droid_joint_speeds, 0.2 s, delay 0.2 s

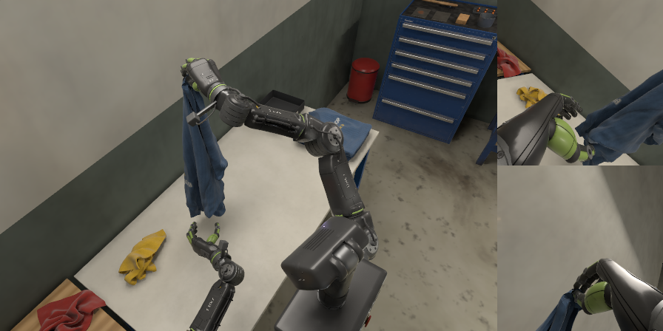R joints 140 24 -94 68 42 -70 60, 614 -203 771, 82 -28 -50, 47 -16 87, 1, tips 16 43 122, 22 59 125, 4 59 125, -13 54 122, -28 55 109. L joints 50 20 -70 117 -16 -72 149, 524 -62 264, 58 -79 -20, -81 -59 0, 64, tips 15 -7 124, 21 -87 125, 4 -86 126, -13 -87 122, -28 -89 109. Torso joints 437. Base. Camera -52 360 1294, 44 -53 -73, -80 -59 -6

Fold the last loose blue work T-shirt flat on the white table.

[0.00, 0.00, 0.00, 0.00, 0.00, 0.00, 0.00, 1.00, 0.000, 0.000, 0.000, 0.000, 0.000, 0.000, 0.000, 0.000, 0.000, 0.000, 0.000, 0.000, 0.000, 0.000, 0.000, 0.07, 0.00, 0.01, -0.25, 0.17, 0.43, -0.04, 0.33, 0.000, 0.000, 0.000, 0.000, 0.000, 0.000, 0.000, 0.000, 0.000, 0.000, 0.000, 0.000, 0.000, 0.000, 0.000, 0.000, 0.000, 0.000, 0.00]
